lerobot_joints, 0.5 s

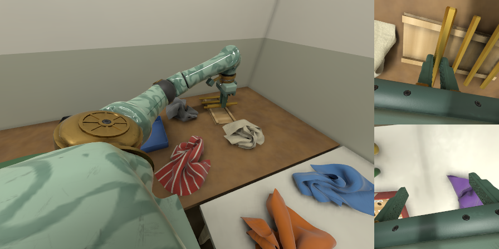R joints 123 94 -69 141 -121 149 173, 303 -360 182, 0 1 -100, 0 100 1, 110. L joints 82 56 -44 76 121 -135 44, 591 462 69, 6 -2 -100, 30 95 0, 13. Torso joints 174. Base. Head 62 42. Camera 184 74 412, 35 66 -67, 88 -47 0
{"right_j1.pos": 122.8, "right_j2.pos": 93.5, "right_j3.pos": -68.8, "right_j4.pos": 140.9, "right_j5.pos": -120.6, "right_j6.pos": 148.8, "right_j7.pos": 172.8, "right_grip.pos": 100, "left_j1.pos": 81.7, "left_j2.pos": 56.3, "left_j3.pos": -43.9, "left_j4.pos": 76.4, "left_j5.pos": 120.6, "left_j6.pos": -135.3, "left_j7.pos": 44.3, "left_grip.pos": 12, "t1.pos": 174.4, "forward.pos": 0.0, "left.pos": 0.0, "turn_left.pos": 0.0, "pan.pos": 62.0, "tilt.pos": 42.1}

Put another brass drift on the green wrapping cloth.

{"right_j1.pos": 122.8, "right_j2.pos": 93.6, "right_j3.pos": -68.8, "right_j4.pos": 140.9, "right_j5.pos": -120.6, "right_j6.pos": 148.7, "right_j7.pos": 172.8, "right_grip.pos": 100, "left_j1.pos": 81.6, "left_j2.pos": 72.6, "left_j3.pos": -45.9, "left_j4.pos": 98.1, "left_j5.pos": 137.2, "left_j6.pos": -136.8, "left_j7.pos": 46.2, "left_grip.pos": 7, "t1.pos": 174.5, "forward.pos": 0.0, "left.pos": 0.0, "turn_left.pos": 0.0, "pan.pos": 62.0, "tilt.pos": 42.0}
